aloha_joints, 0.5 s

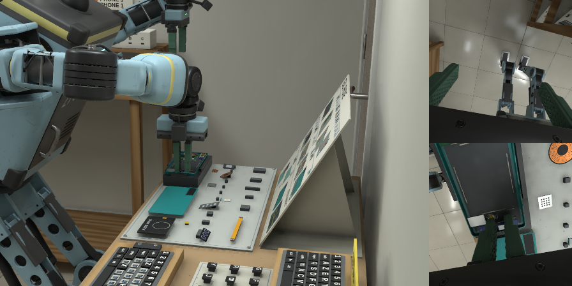R joints 126 44 -106 119 -89 78 -16, 436 -181 898, 0 0 -100, 100 -1 0, 12. L joints 140 57 -77 131 121 -105 80, 329 231 1105, 0 0 -100, 0 -100 0, 110. Torso joints 402. Base. Camera 757 -1616 1405, -16 94 -29, 98 17 1
[2.445, 0.993, -1.349, 2.289, 2.120, -1.827, 1.393, 1.00, 2.200, 0.768, -1.846, 2.073, -1.553, 1.369, -0.272, 0.11, 0.402, 0.000, 0.000, 0.000]

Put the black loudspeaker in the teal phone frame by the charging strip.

[2.445, 0.993, -1.349, 2.289, 2.120, -1.827, 1.393, 1.00, 2.206, 0.772, -1.840, 2.081, -1.546, 1.376, -0.268, 0.11, 0.402, 0.000, 0.000, 0.000]
